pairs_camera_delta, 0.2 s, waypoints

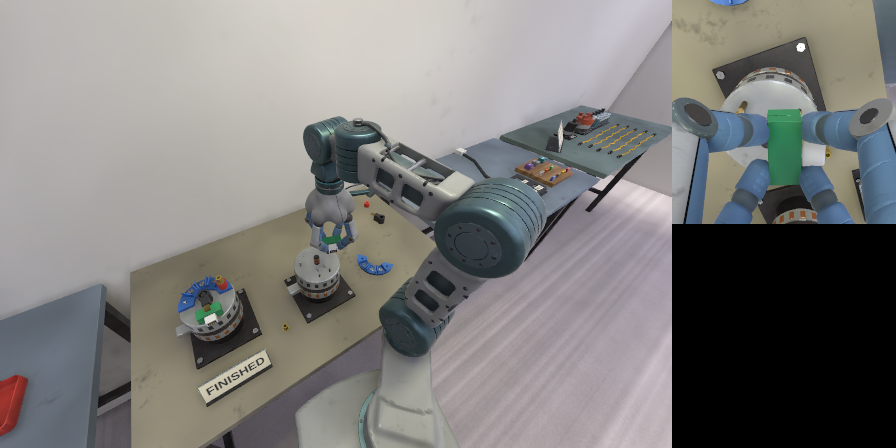R -13 39 620, 0 73 69, -53 58 -62, 33, tips 0 -25 155, 27 0 157, 0 27 157, -25 0 156. Base. Camera 692, 0 -73 -68

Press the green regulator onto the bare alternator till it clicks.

position x=-17 y=+45 z=+7 rotation rx=-0.5 ry=-11.0 rz=-10.2 grip=-15 thumb thumb_x=+0 thumb_y=+18 thumb_z=-9 index index_x=-36 index_y=+2 index_z=-22 middle middle_x=+1 middle_y=-36 middle_z=-22 ring ring_x=+32 ring_y=+2 ring_z=-19 | base forward=+0 left=+0 turn_left=+0.0
